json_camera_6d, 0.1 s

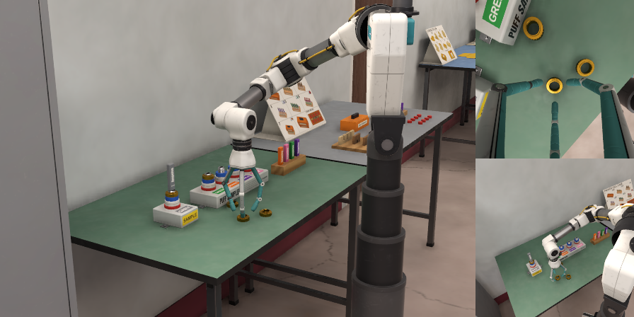R 18 164 2088, 2 96 29, 84 14 -53, 58, tips 0 -36 199, 30 17 199, -30 18 200. Base. Camera 795, -2 -96 -29
{"arm": {"position": [0.018, 0.164, 2.088], "rotation": [0.544, -0.251, 0.801, 0.839, 0.141, -0.525], "gripper": 0.058, "thumb": [0.000, -0.036, 0.199], "index": [0.030, 0.017, 0.199], "middle": [-0.030, 0.018, 0.200]}, "base": [0.000, 0.000, 0.000]}

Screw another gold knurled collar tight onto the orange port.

{"arm": {"position": [0.017, 0.168, 2.090], "rotation": [0.545, -0.250, 0.800, 0.838, 0.141, -0.527], "gripper": 0.056, "thumb": [0.000, -0.033, 0.199], "index": [0.029, 0.016, 0.199], "middle": [-0.028, 0.016, 0.200]}, "base": [0.000, 0.000, 0.000]}
